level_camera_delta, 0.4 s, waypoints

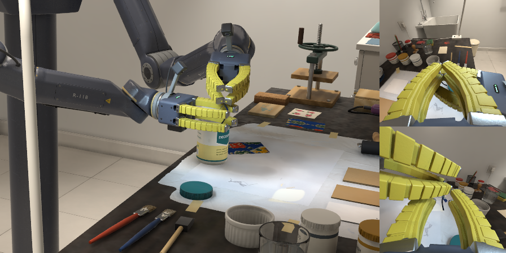R 105 356 1265, 90 0 -44, -44 0 -90, 29. L 89 306 1266, -13 30 -95, -99 0 14, 0. Camera 515, 1 29 96, 100 -5 0

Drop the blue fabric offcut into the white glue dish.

R500500500500500500471
